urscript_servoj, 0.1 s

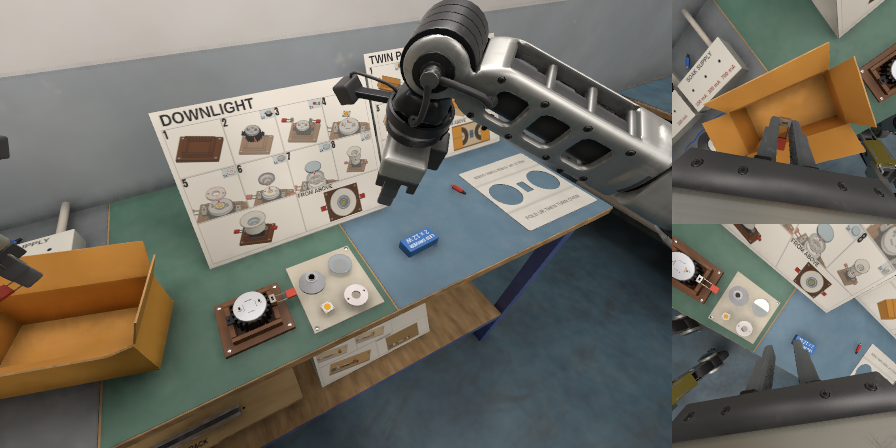R joints 76 21 -66 100 -114 100 -10, 475 -31 1022, 28 11 -95, 95 -16 26, 26. L joints 26 118 -37 136 -92 62 15, 294 414 1000, 21 16 -97, -32 -92 -22, 15. Torso joints 431. Base. Head 6 46. Camera 120 9 1306, 69 7 -72, 11 -99 0
servoj([1.3265, 0.3607, -1.1567, 1.7514, -1.9972, 1.7395, -0.1760]) # right
rq_move(194) # right
servoj([0.4589, 2.0659, -0.6444, 2.3734, -1.6137, 1.0768, 0.2561]) # left
rq_move(220) # left
set_torso([0.431])
set_base([0.000, 0.000, 0.0000])
set_head([0.1062, 0.8017])

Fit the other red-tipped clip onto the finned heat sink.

servoj([0.3618, 1.9129, -0.4374, 2.4078, -1.6147, 1.2151, 0.2677]) # left
rq_move(255) # left
set_head([0.1049, 0.8017])
